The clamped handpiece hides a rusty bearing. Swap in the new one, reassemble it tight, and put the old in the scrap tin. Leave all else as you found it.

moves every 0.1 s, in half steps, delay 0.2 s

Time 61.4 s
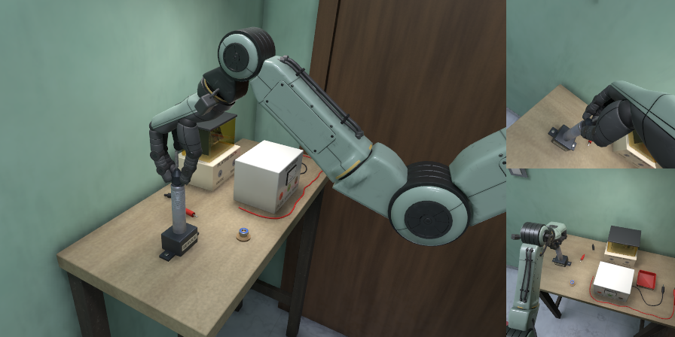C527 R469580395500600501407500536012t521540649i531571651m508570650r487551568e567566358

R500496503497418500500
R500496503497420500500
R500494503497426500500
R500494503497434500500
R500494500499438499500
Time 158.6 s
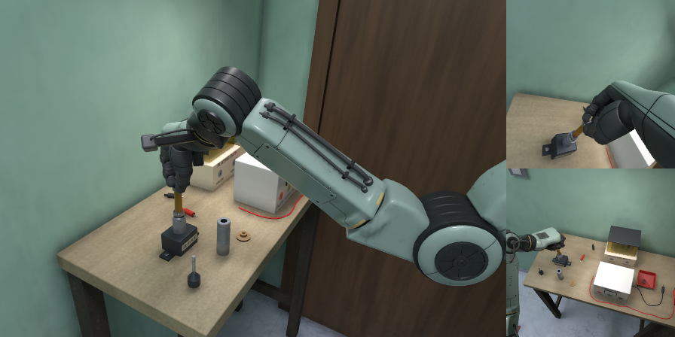C527 R470584393490598517455480587001t519547648i531567649m508568647r486549574e569571343

R497544503490500482500
R499544501490500484500
hold
R500544500493502493500
hold
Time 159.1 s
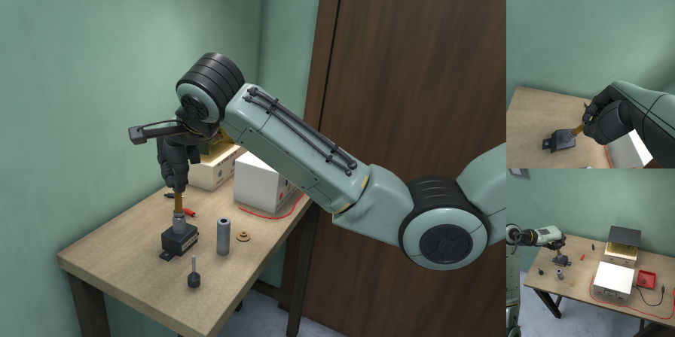C527 R469584394499599513454488588001t519546648i531566649m508567647r487549575e563566345

Rt502507498i499497499m500499501r500500499
Rt502508498m500498501
R503542500t502509498
R503526500t502504499i499500500m500501502r500500501
R503508500496500496500t501497500i500505500m500506503r500499503
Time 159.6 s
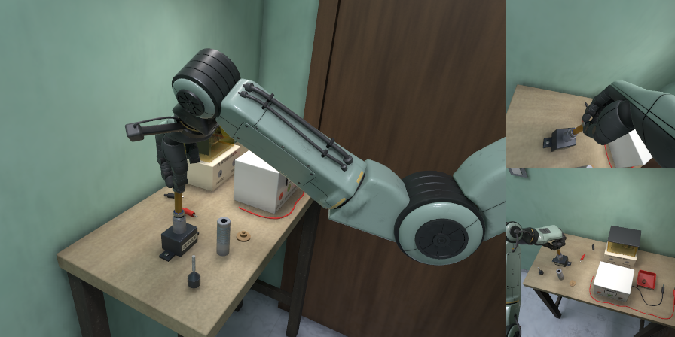C527 R469584394501599511454491589000t519546648i530566649m508565646r487549575e562565346

R501486504489500500500t501491501i500507501m500509503r500499505
R501468510484500504500t500490501i501507501m501509503
R500466508487500504500m501506501
R500480506493500501500i500502500m500502500r500500501
R500492503497500500500t500499500
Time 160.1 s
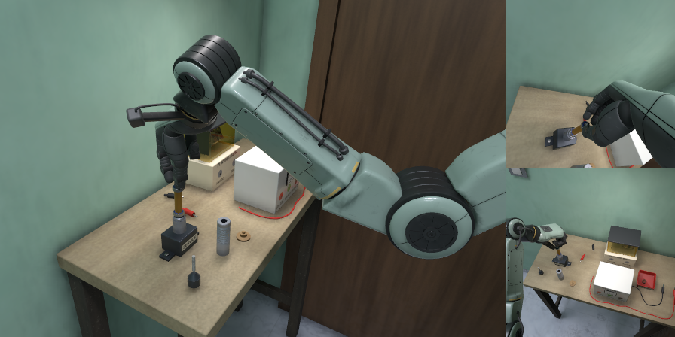C527 R469582394501600505454496589010t520542648i530572650m508572649r487548578e561563348

hold
hold
hold
hold
R510494510t500499500i500501500m500501500
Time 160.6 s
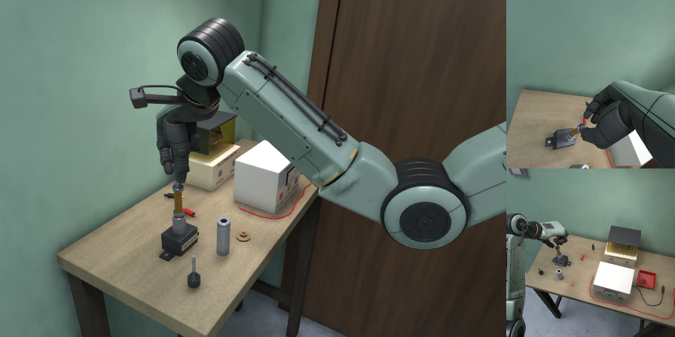C527 R469578395500600500454500589018t519537648i531575650m508575650r487548580e560562350

R521488521t500495500i500505500m500505500
R534492526t500492500i500507500m500507500
R544506521
R552532504t500496500
R554554489
